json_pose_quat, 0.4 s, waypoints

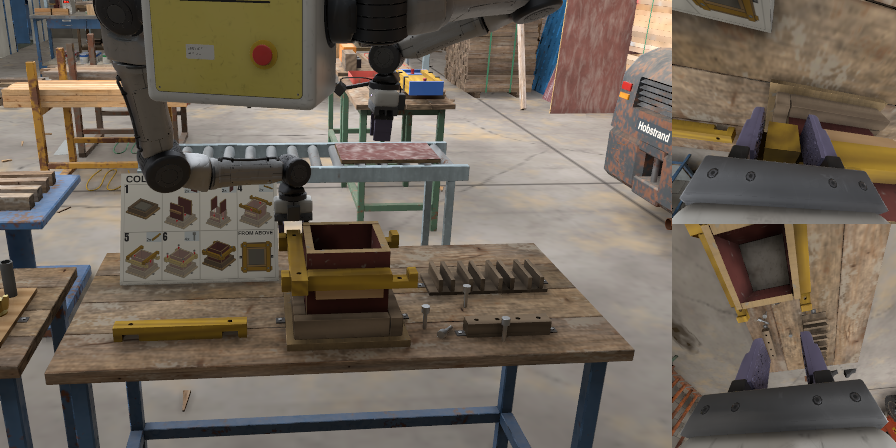R 350 -200 450, -1 5 -100, 95 30 0, 40. L 386 18 157, -5 -2 -100, 31 -95 0, 46. Camera -1210 -423 826, 91 19 -36, 21 -98 2
{"right": {"position": [0.350, -0.200, 0.450], "rotation": [0.020, -0.590, -0.807, -0.015], "gripper": 0.040}, "left": {"position": [0.386, 0.018, 0.157], "rotation": [0.006, 0.987, 0.158, -0.028], "gripper": 0.046}}

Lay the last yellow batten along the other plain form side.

{"right": {"position": [0.411, -0.301, 0.394], "rotation": [0.006, -0.615, -0.788, -0.009]}, "left": {"position": [0.386, 0.017, 0.297], "gripper": 0.049}}
